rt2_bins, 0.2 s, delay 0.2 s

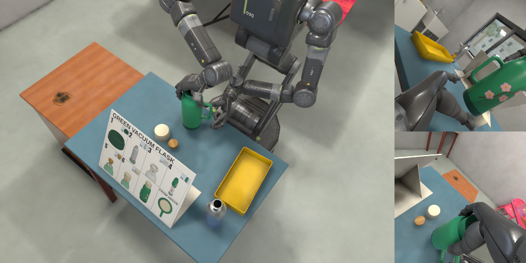R 479 -27 969, 0 3 -100, 12 -99 -3, 72, tips 15 0 125, 21 85 126, 4 89 125, -13 87 121, -27 84 109. L 402 11 815, 88 -48 -4, -48 -88 0, 96, tips 15 12 123, 23 -106 124, 6 -106 125, -10 -41 66, -22 -40 59. Base. Camera 1032 419 1926, -42 -30 -86, -62 79 2

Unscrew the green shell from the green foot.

0 128 128 128 128 128 128 102 128 128 128 128 128 128 128 128 128 128 128 128 128 128 128 128 128 128 128 128 128 0 128 128 128 128 128 128 128 128 128 128 128 128 128 128 128 128 128 128
